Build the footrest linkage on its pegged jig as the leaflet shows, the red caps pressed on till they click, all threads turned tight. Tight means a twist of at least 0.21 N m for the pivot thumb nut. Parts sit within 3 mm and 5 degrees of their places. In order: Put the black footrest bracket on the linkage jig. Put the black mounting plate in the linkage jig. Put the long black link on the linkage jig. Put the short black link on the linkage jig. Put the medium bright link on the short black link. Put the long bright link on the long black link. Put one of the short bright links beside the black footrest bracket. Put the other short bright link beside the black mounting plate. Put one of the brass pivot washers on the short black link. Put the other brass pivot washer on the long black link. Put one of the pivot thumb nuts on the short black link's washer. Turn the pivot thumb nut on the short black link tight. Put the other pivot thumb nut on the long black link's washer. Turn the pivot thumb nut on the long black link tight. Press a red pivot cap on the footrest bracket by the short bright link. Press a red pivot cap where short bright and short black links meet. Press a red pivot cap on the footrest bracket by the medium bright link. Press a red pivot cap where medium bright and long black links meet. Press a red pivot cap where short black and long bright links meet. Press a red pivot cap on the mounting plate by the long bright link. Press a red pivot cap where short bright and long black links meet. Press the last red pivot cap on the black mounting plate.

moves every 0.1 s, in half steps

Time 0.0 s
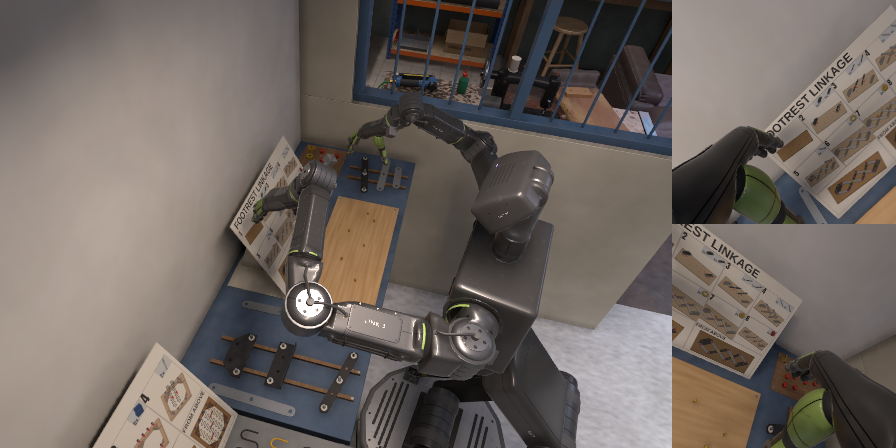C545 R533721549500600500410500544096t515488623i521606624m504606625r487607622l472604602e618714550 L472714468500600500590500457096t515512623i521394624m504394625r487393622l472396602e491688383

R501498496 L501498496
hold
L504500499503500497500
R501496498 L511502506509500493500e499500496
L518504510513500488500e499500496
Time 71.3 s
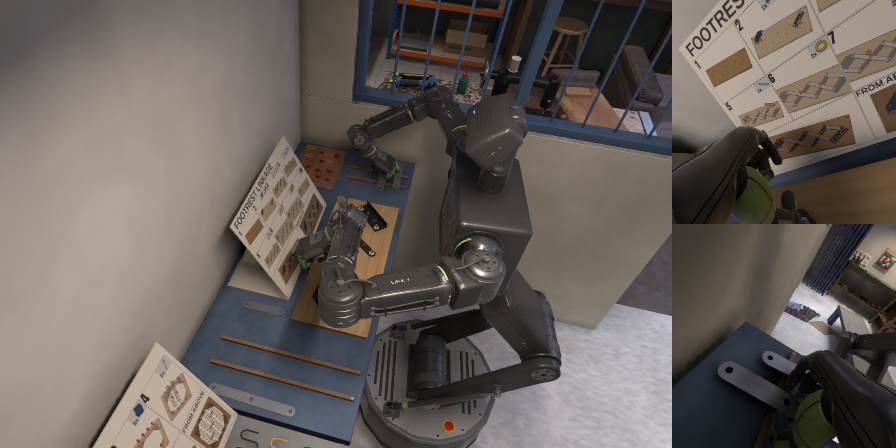C545 R557784602505598517597500475014t517526607i517567608m507544574r491540566l478539559e594707605 L490763475500600500600500501020t516478607i517429608m506457574r491460566l478460559e508704399

Ri500495500
Ri500495500
Rt500502500i500501500
Rt500500499i500499499
Rt500503498i501496498m500500499r500501499l501500499
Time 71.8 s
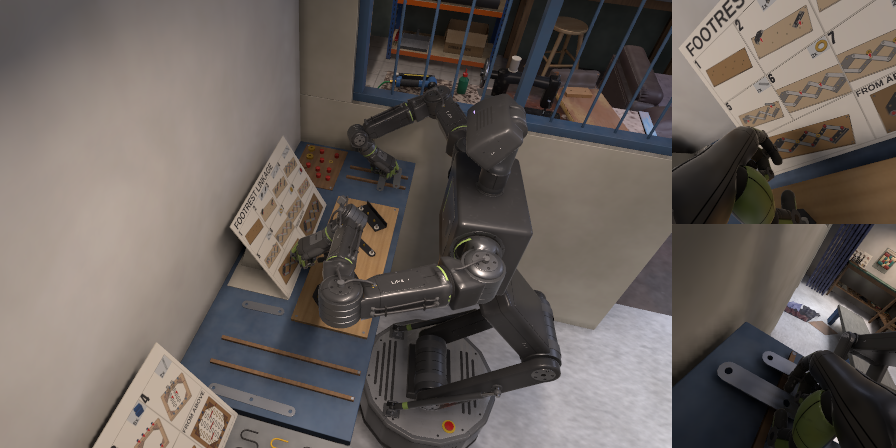C545 R557784602505598517597500475012t517528606i518565607m507544574r491540566l478539559e594707605 L490763475500600500600500501020t516478607i517429608m506457574r491460566l478460559e508704399

R501492498m500500497r500500497l501501498
R503480499t501504499i501495499l501500497
R501460496t500504498i501494498m500500497r499500497
R501436496t500505498i501493498m500500497r499500497l500500498
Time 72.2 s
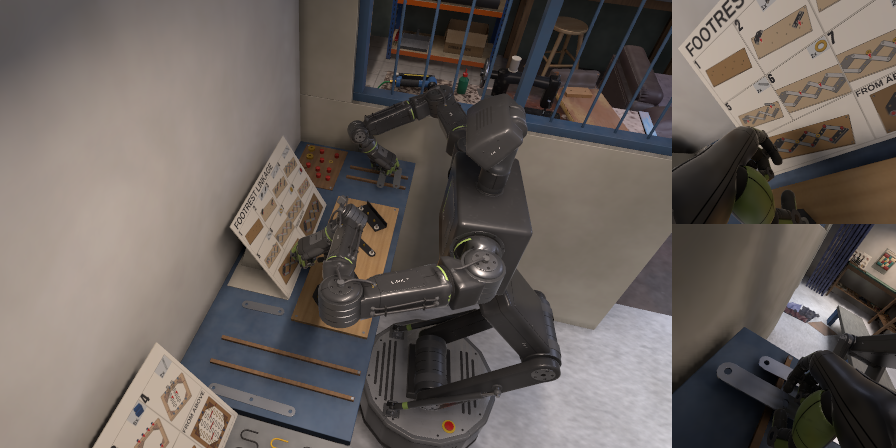C545 R556778602505599517597500475011t518528607i518564608m507544570r490540562l479539556e596706605 L490763475500600500600500501020t516478607i517429608m506457574r491460566l478460559e508704399

R496426494t500507497i501492497m500500497r500500497l500501498
R486432486
R478440479t500508496i501491495m500500497r500501498l500501498
R472452465502502501500
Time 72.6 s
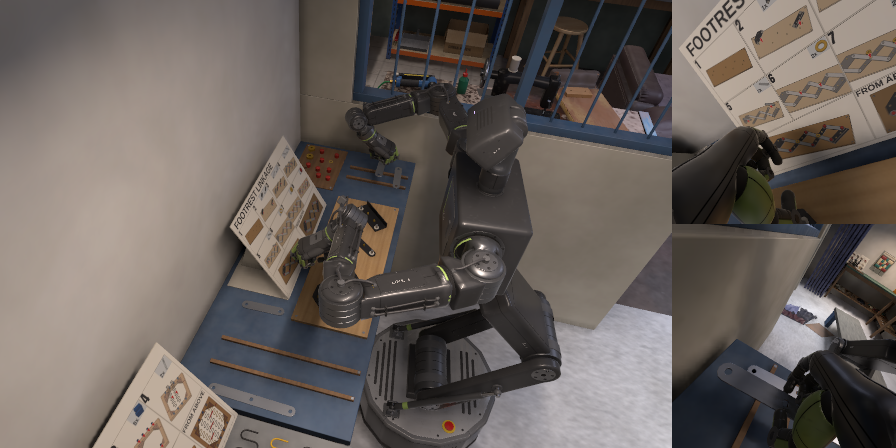C545 R553765599504599517597500475011t518528607i517564608m507544567r490540560l479540554e596704605 L490763475500600500600500501020t516478607i517429608m506457574r491460566l478460559e508704399

R464474434502506501500t500509496i502490495m500500497r500501498l500501498
R460492410500510500500e434468488 Le497500501
R464498398500518500500m500501498r500501498l500501498e431470484
R468496398500524500500e438482483
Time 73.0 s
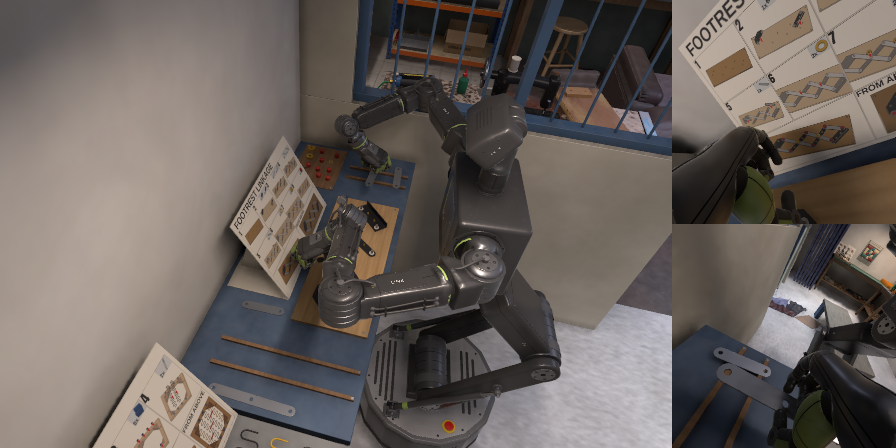C545 R544763580506598517594500466012t517528607i518564608m507544564r490541557l478541552e584699603 L490763475500600500600500501020t516478607i517429608m506457574r491460566l478460559e508704399

R473500395498526499500e441496481 Le501494503
R473498395499526502500m500500499r499501499e443494480
R474498393499526502500e441492475
R474498393498526499500
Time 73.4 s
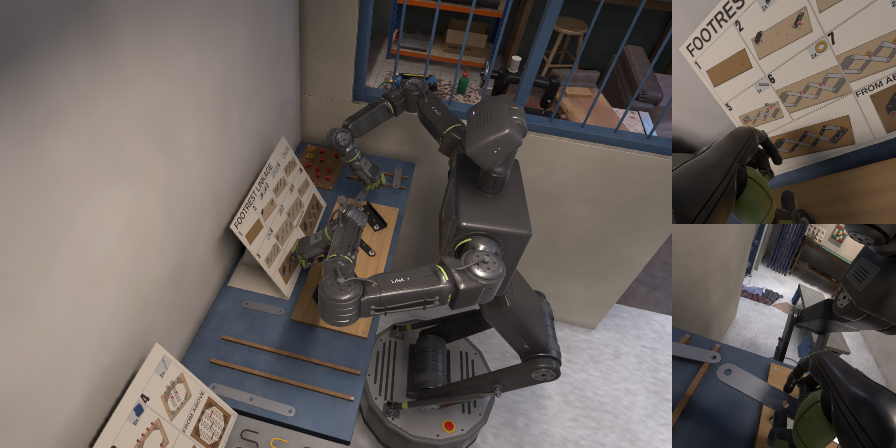C545 R538763558509598516586500449012t517528607i518564608m507545563r490542556l478542551e571697598 L490763475500600500600500501020t516478607i517429608m506457574r491460566l478460559e508703400

R474498393498526499500
R474496393499526502500
R474500393499528502500e446496466
R474500393497528501500e446494462
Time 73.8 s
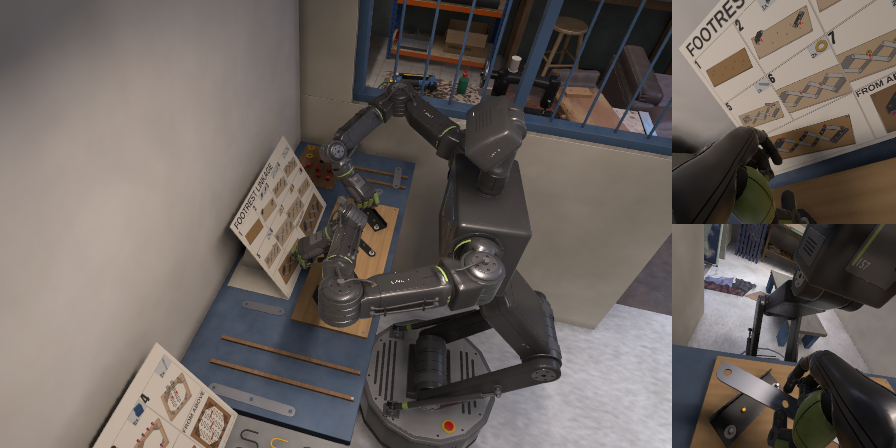C545 R532763536512598514574500433012t517528607i518564608m507545563r490542556l478542551e559697591 L490763475499600500600501501020t516478607i517429608m506457574r491460566l478460559e508703400

R473498395497526501500
R477510407499524502500
R486534436499522502500
R494550464497520501500
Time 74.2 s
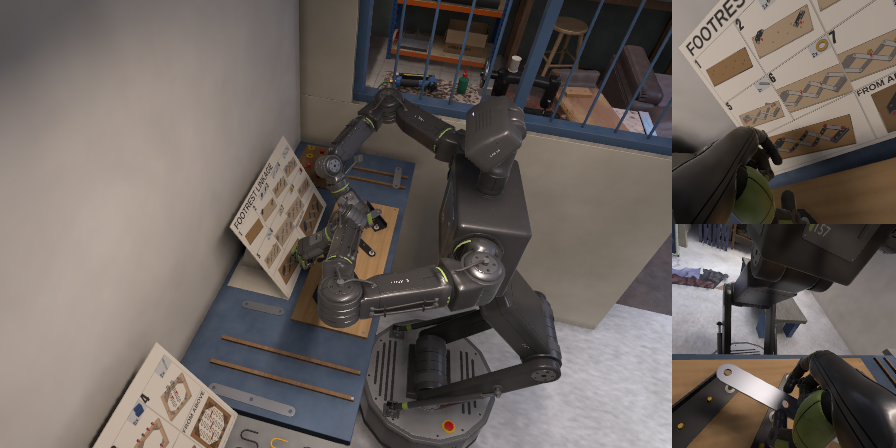C545 R528768519514598512562500422012t517528607i518564608m507545563r490542556l478542551e549699584 L490763475500600500600500501020t516478607i517429608m506457574r491460566l478460559e508703400

R498548487497516501500e496524499
R501534496499510502500e501512503
R500516500e500504500
hold
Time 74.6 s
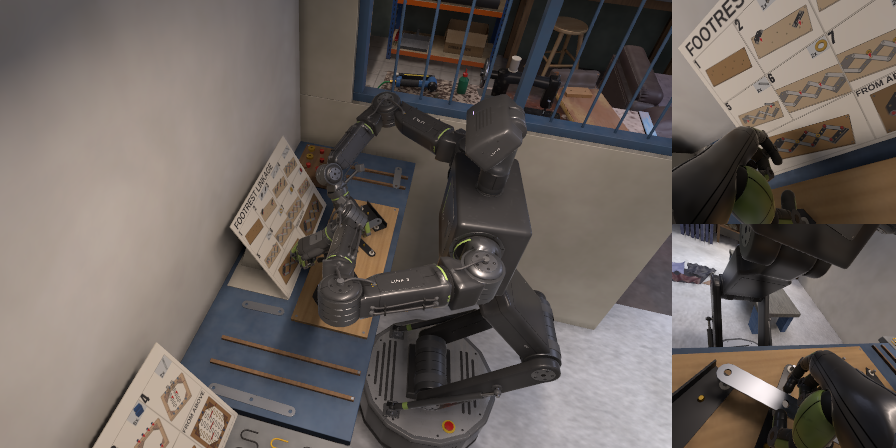C545 R528774518515598510557500418012t517528607i518564608m507545563r490542556l478542551e548702583 L490763475500600500600500501020t516478607i517429608m506457574r491460566l478460559e508703400

R501496498
hold
R501500498
R500504500501500498500
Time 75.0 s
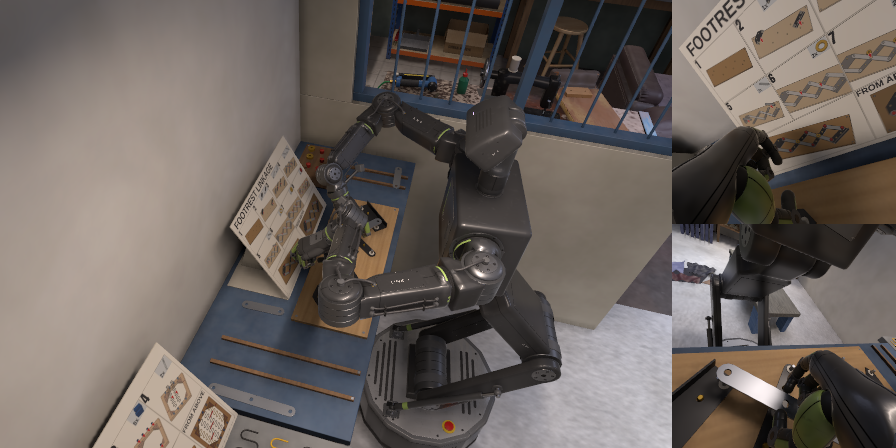C545 R528775518515598510557500418012t517528607i518564608m507545563r490542556l478542551e548702583 L490763475499600500600501501020t516478607i517429608m506457574r491460566l478460559e508703400

R498508499501500496500
R498508499501500496500
R499506497
R501504498
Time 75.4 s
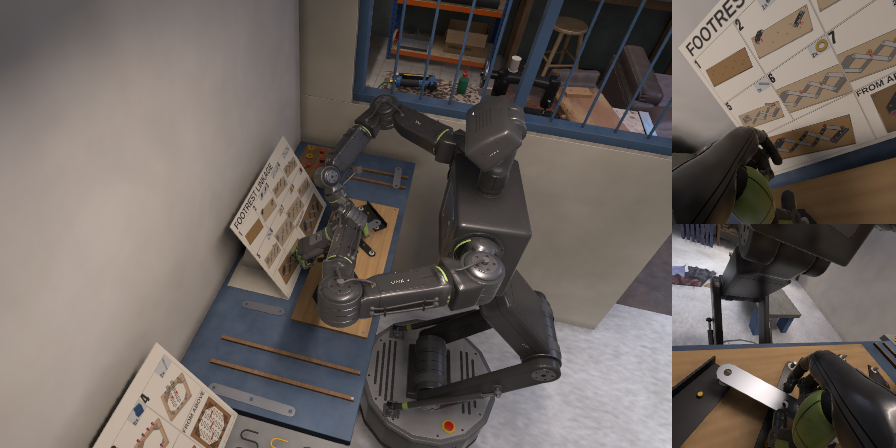C545 R527777518517598511557499418012t517528607i518564608m507545563r490542556l478542551e547703582 L490763475500600500600500501020t516478607i517429608m506457574r491460566l478460559e508703400

R503504499
R503506499
R503508499
R501508498
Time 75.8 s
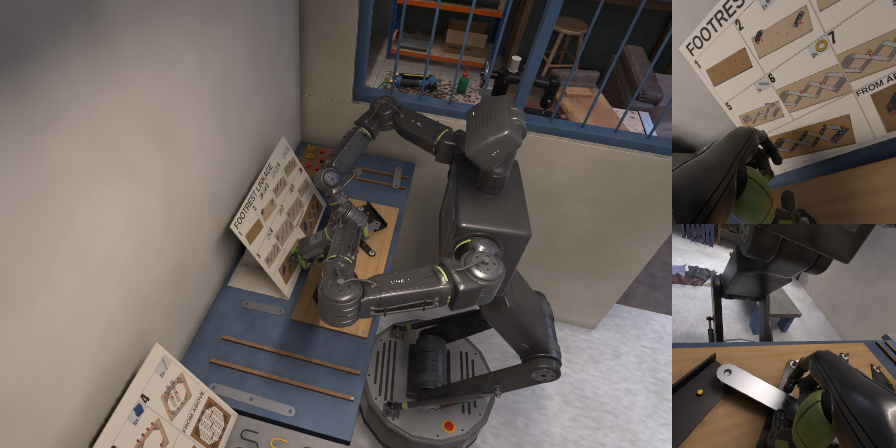C545 R527779518517598511557499418012t517528607i518564608m507545563r490542556l478542551e547704582 L490763475500600500600500501020t516478607i517429608m506457574r491460566l478460559e508703400

R501508498
R501508498
R501508498
R503508499
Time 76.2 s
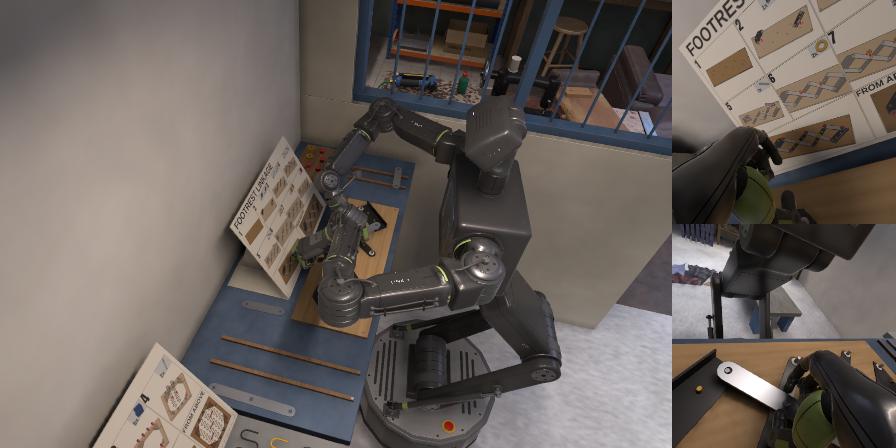C545 R527781518517598511557499418012t517528607i518564608m507545563r490542556l478542551e547706582 L490763475500600500600500501020t516478607i517429608m506457574r491460566l478460559e508703400

R503506499
hold
hold
hold
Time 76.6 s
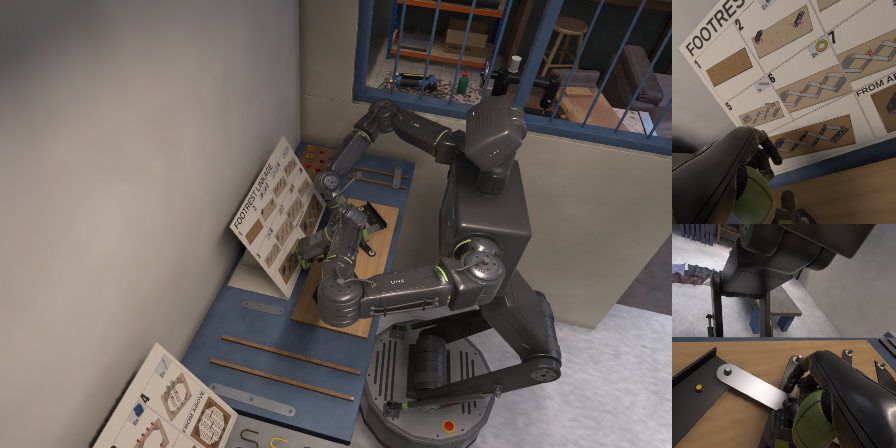C545 R527782518517598511557499418012t517528607i518564608m507545563r490542556l478542551e547706582 L490763475500600500600500501020t516478607i517429608m506457574r491460566l478460559e508703400

Rt500505498i501494498
Rt500501500i500499500
R501494498t500498500i500502500
R501492498t500496500i500504500
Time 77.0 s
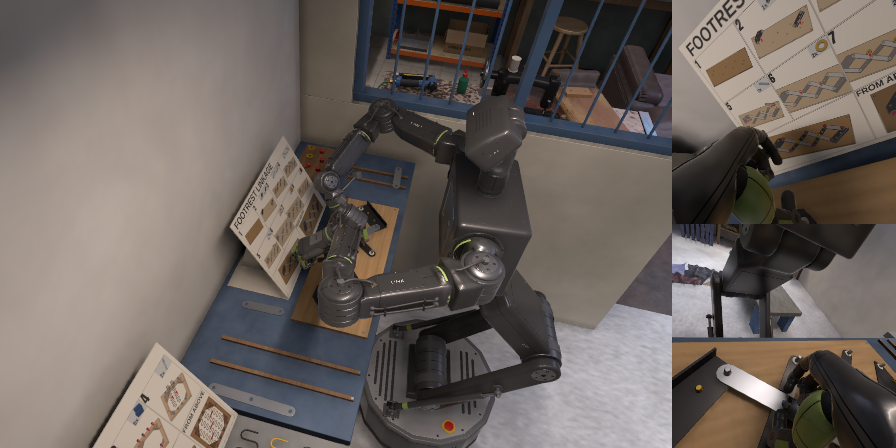C545 R527781518517598511557499418013t517527607i518565608m507545563r490542556l478542551e547706582 L490763475500600500600500501020t516478607i517429608m506457574r491460566l478460559e508703400

R503484499t499494499i499508499m500499502r500499502l500499501
R502472501t499496499i499506499m500499506l501498503
R502448501m500498507r500499506l501498505e505470504
R504430506m500499507r500499504l500500504e511462510
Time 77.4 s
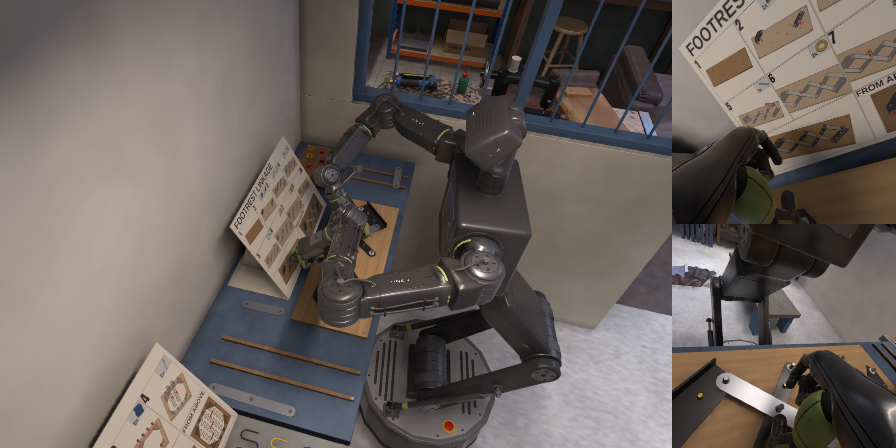C545 R527773518516598511557500418020t516522606i517571608m507543569r490541561l479540555e547703582 L490763475500600500600500501020t516478607i517429608m506457574r491460566l478460559e508703400

R511432529t500501500m500500505l500500503e526464522
R518446557501500498500i500499500m500501504r500500502
R525468581l500500502
R527484592r500500502 L502496501500500500500
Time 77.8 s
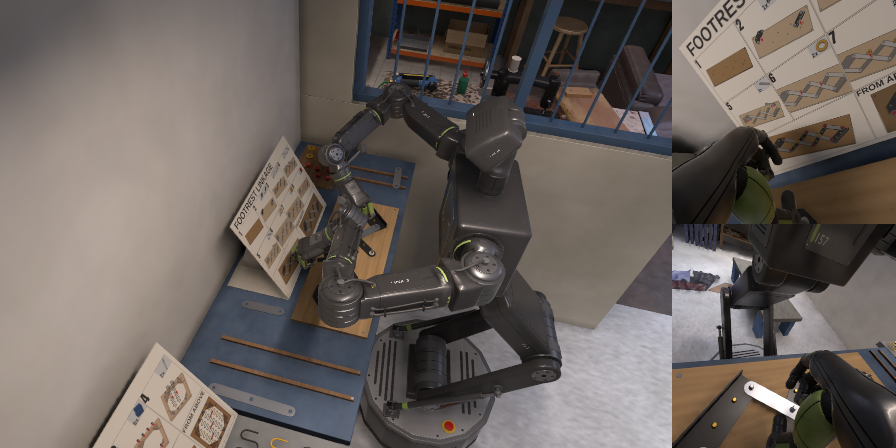C545 R531764532517598511557499418019t516523606i517571608m507543574r490541563l478540558e557698590 L490763475500600500600500501020t516478607i517429608m506457574r491460566l478460559e508703400

R529496597r500500502e566502542
R529498597r500500502l501500501e571498540
R529496597499498502500e572504536
R529496597498496506500e572506530
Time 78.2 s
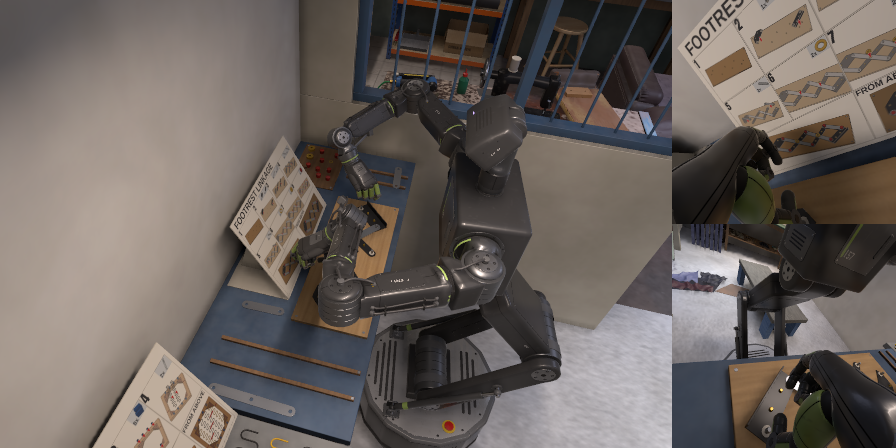C545 R537763553515598510558499418019t516523606i517571608m507544574r490541565l479540559e573698599 L490763475500600500600500501020t516478607i517429608m506457574r491460566l478460559e508703400

R529496597494492511500l500499501e577506527
R530496595491490514500
R526494588490490516500
R523500574491492514500
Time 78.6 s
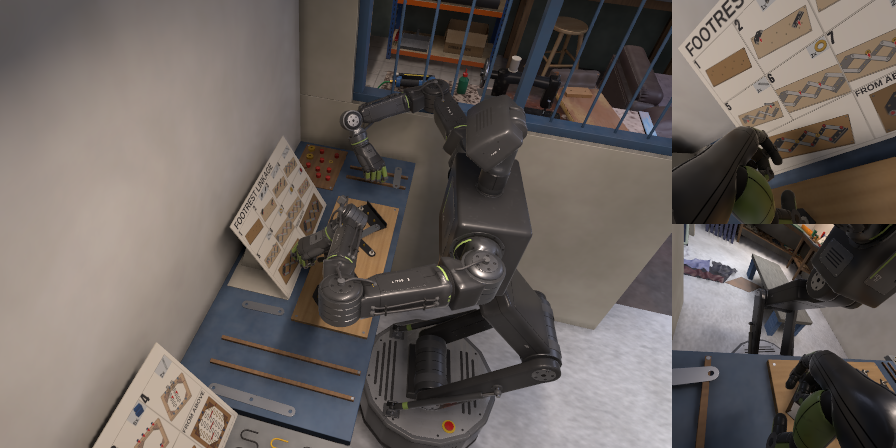C545 R543763573505600503563500422019t516523606i517571608m507544574r490541566l478539560e590700604 L490763475500600500600500501020t516478607i517429608m506457574r491460566l478460559e508703400

R516498557492492510500
R511498540495494507500
R506496519
R502496505
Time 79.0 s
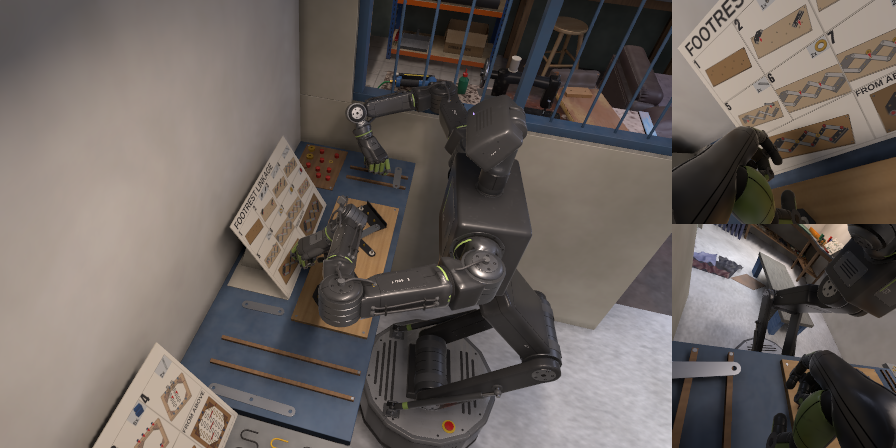C545 R545763580500600500566500424019t516523606i517571608m507544574r490541566l478539560e597702605 L490763475500600500600500501020t516478607i517429608m506457574r491460566l478460559e508703400

hold
R501498498500500500500
hold
B500500501
B500502507
B500506520
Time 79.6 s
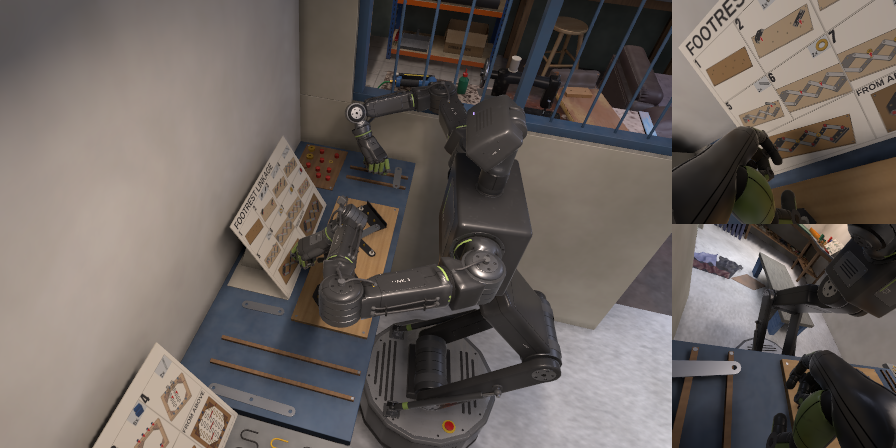C545 R544763580500600500566500425019t516523606i517571608m507544574r490541566l478539560e595702605 L490763474500600500600500502020t516478607i517429608m506457574r491460566l478460559e509703399

B500510535
B501513548
B501516559
B500518567
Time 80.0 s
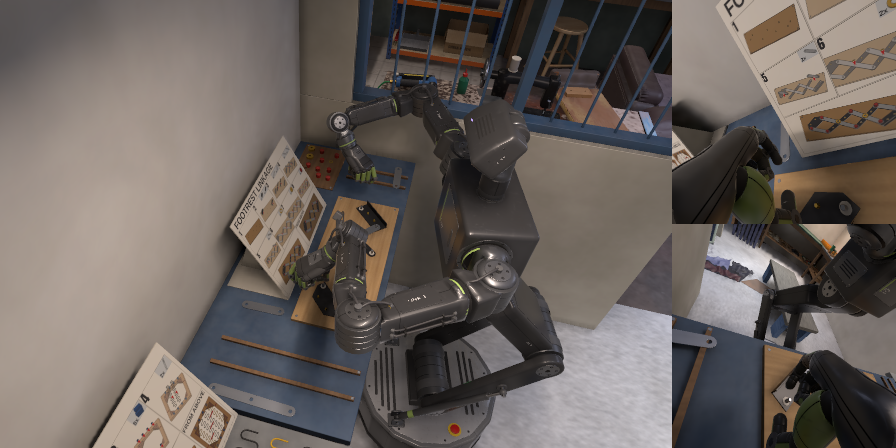C545 R529763565500600500576500434019t516523606i517571608m507544574r490541566l478539560e576702597 L490763453500600500599500516020t516478607i517429608m506457574r491460566l478460559e518703381

B500520572
B500520574
B500520574
B500519570
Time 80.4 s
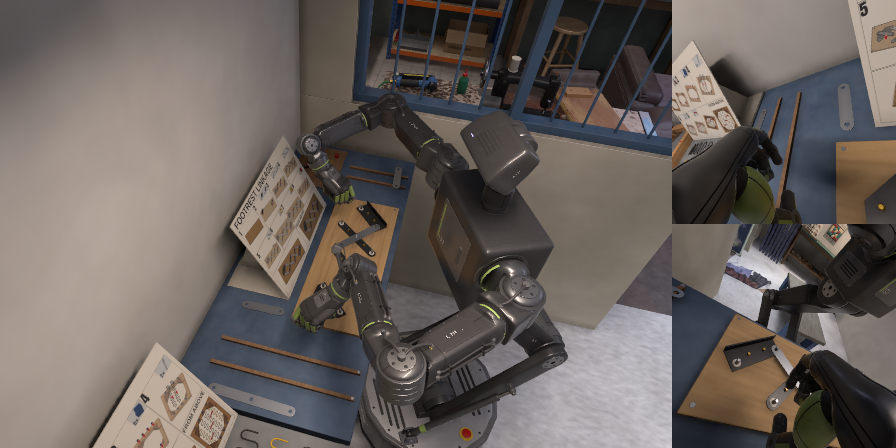C545 R509763538500600500588500452019t516523606i517571608m507544574r490541566l478539560e549702580 L495763420500600500593500537020t516478607i517429608m506457574r491460566l478460559e538703356

B500517563
B500514553
R504498501 B500511541
B500508527
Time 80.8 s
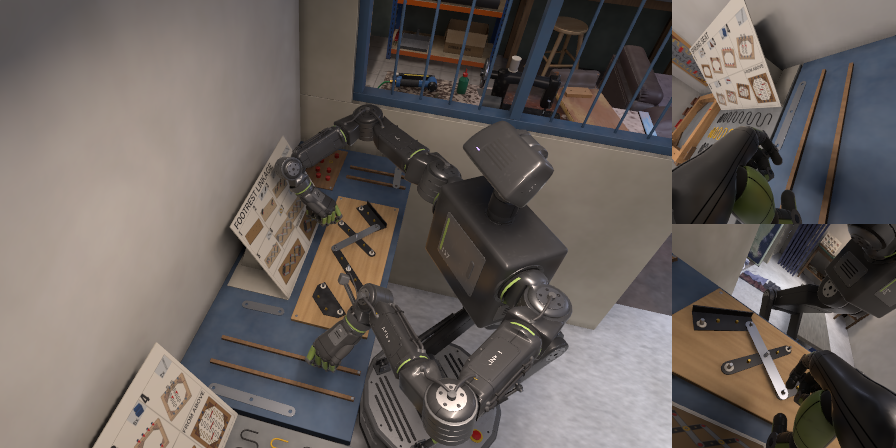C545 R498763515500600500595500467019t516523606i517571608m507544574r490541566l478539560e531702563 L504763397500600500586500551020t516478607i517429608m506457574r491460566l478460559e557703341

B500504512
hold
hold
hold
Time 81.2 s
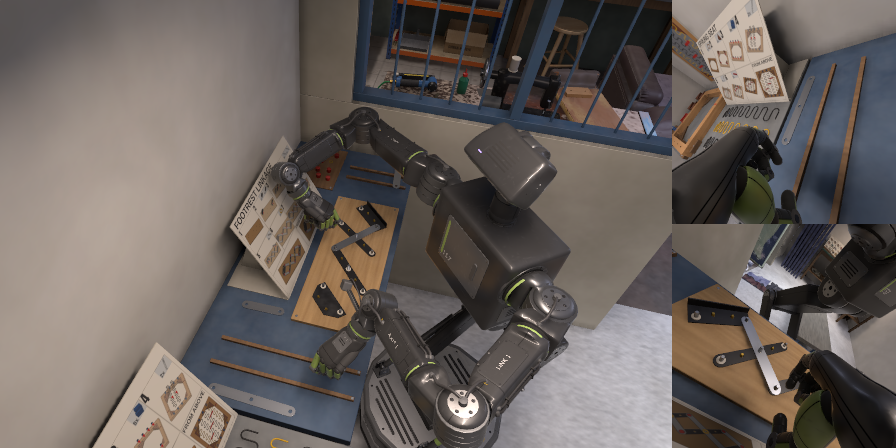C545 R497763513500600500595500469019t516523606i517571608m507544574r490541566l478539560e529702560 L505763394500600500585500553020t516478607i517429608m506457574r491460566l478460559e560703339

hold
hold
hold
hold
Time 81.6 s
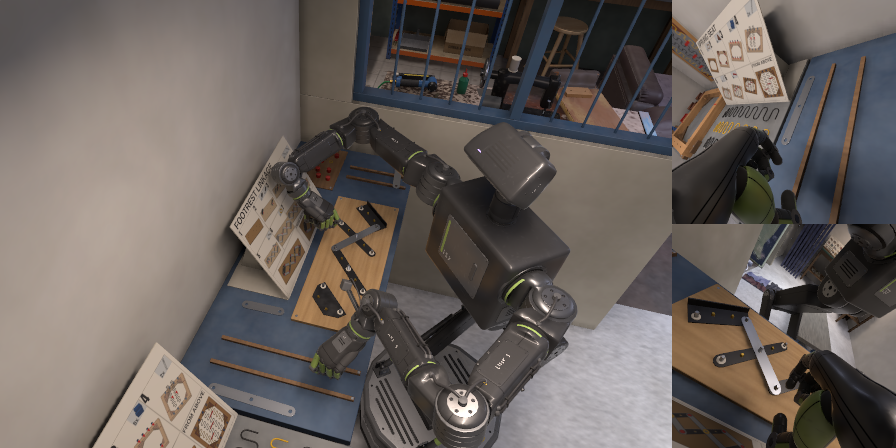C545 R497763512500600500595500469019t516523606i517571608m507544574r490541566l478539560e529702560 L505763394500600500585500553020t516478607i517429608m506457574r491460566l478460559e560703339

hold
R502498501500516500500 L479498495502492501500
R504498499500532500500 L453500488503482503500
R504498499500538500500 L431500484505474504500
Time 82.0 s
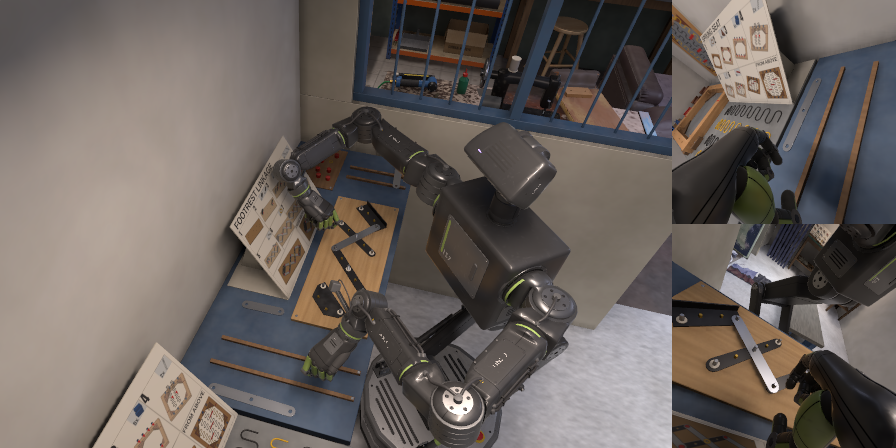C545 R498763513500600500590500456019t516523606i517571608m507544574r490541566l478539560e531702562 L498763393499600501580500560020t516478607i517429608m506457574r491460566l478460559e558704341

R504498501500538500500 L420500480506470506500
R504498501500538500500 L414502478506468506500e466508541
R504498499500538500500 L412502478506466508500e464506547
R504496499499538502500 L412500480506466508500e462506554
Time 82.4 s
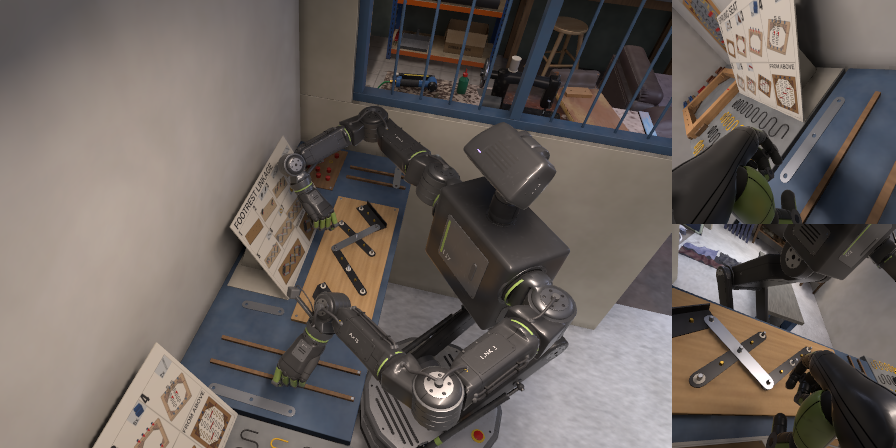C545 R498763513501600500573500432019t516523606i517571608m507544574r490541566l478539560e537704565 L479764389494600505563500578020t516478607i517429608m506457574r491460566l478460559e551706349

R504496501499538502500 L412500480504466508500
R504498501500538500500 L412502480504466508500
R504498499500538500500 L416508481503468510500
R503498499500538500500 L433524485503470510500
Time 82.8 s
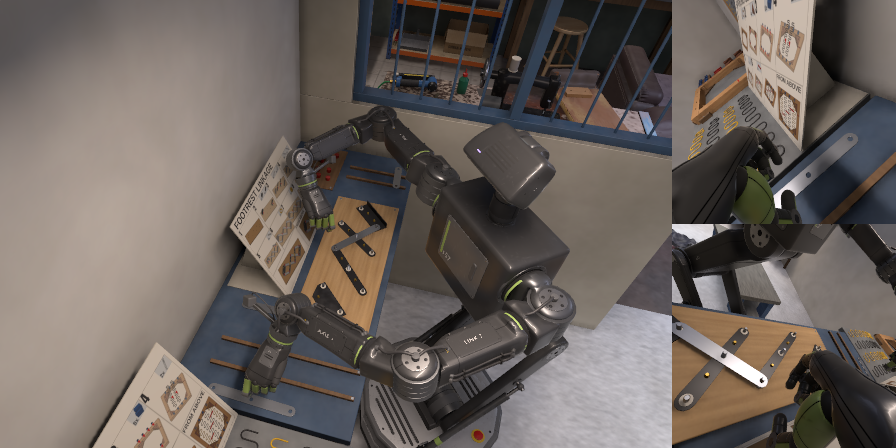C545 R498763513500600500551500414019t516523606i517571608m507544574r490541566l478539560e544706569 L460766385488599506543499590020t516478607i517429608m506457574r491460566l478460559e543709363

R504498501499538502500 L453538488501474509500
R504498501499538502500 L477542494502480507500e489540549
R504496499500538500500 L495536496500484506500
R504496499500538500500 L501520498
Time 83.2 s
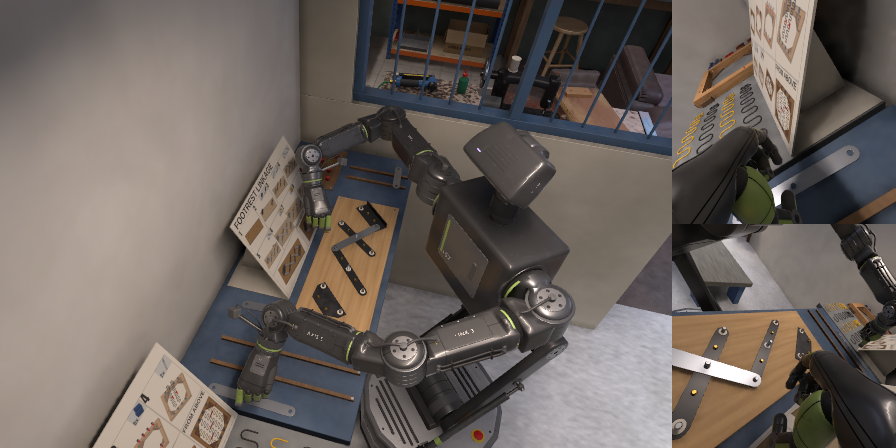C545 R498763513500600500525500403019t516523606i517571608m507544574r490541566l478539560e551707572 L455775384484599505529500596020t516478607i517429608m506457574r491460566l478460559e541716373

R504498499500538500500
R504498499500538500500e537514509
R504498499499538502500
R504498499499538502500
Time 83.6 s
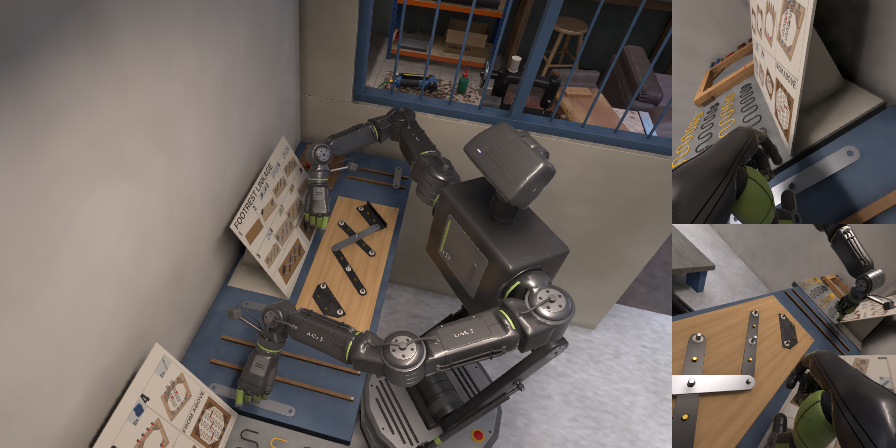C545 R499763514500600500496500400019t516523606i517571608m507544574r490541566l478539560e559709574 L455775384483598505529500596020t516478607i517429608m506457574r491460566l478460559e541717374

R504498501500538500500
R502498501500538500500
R504498499500536500500
R504496499500522500500
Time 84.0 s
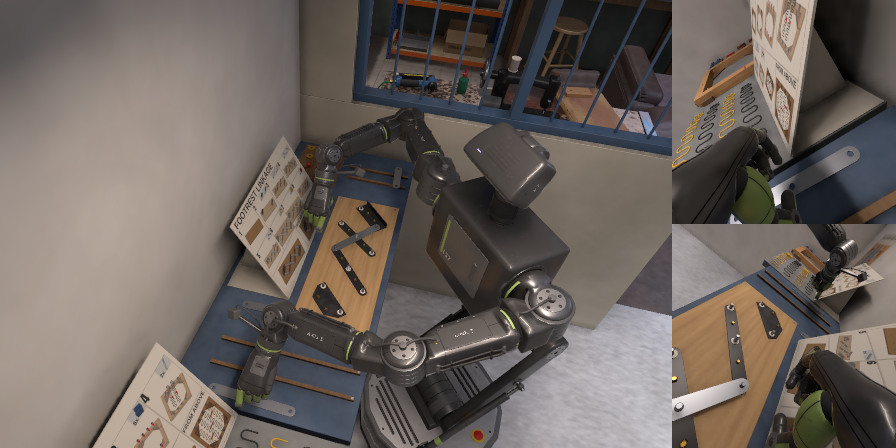C545 R499763514501600500470500405019t516523606i517571608m507544574r490541566l478539560e567709575 L455775384483598505529500596020t516478607i517429608m506457574r491460566l478460559e541717374

R503496499
hold
hold
L503518497
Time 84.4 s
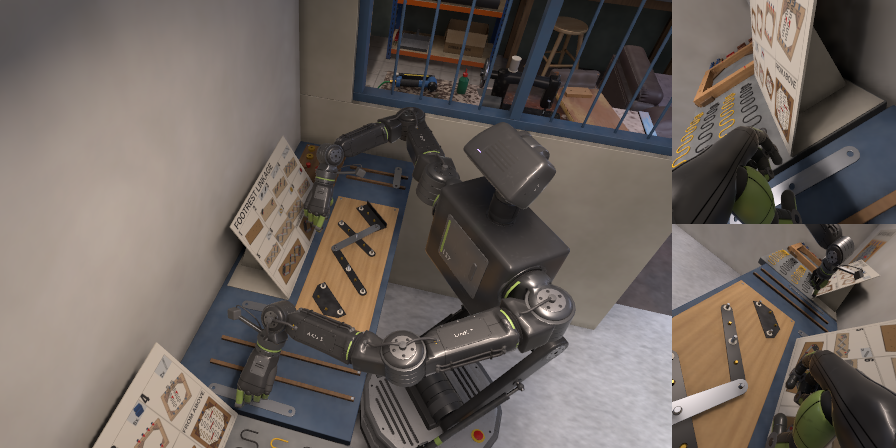C545 R499763514500600500469500405019t516523606i517571608m507544574r490541566l478539560e567709575 L455775384483598505529500596020t516478607i517429608m506457574r491460566l478460559e541717374

L505538493
L505544493500498500500
L504538495
L503528499
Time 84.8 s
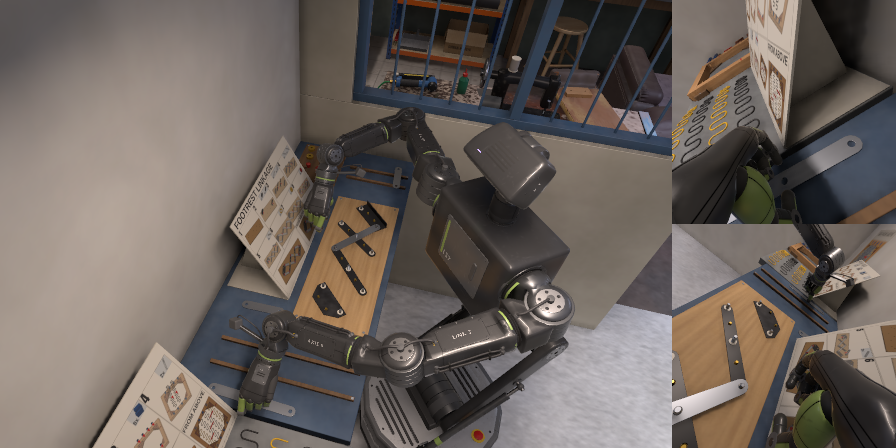C545 R499763514500600500469500405019t516523606i517571608m507544574r490541566l478539560e567709575 L455784383484599505528500596020t516478607i517429608m506457574r491460566l478460559e541722376

L503518499
L503508499
hold
hold
Lt501495500i501505500
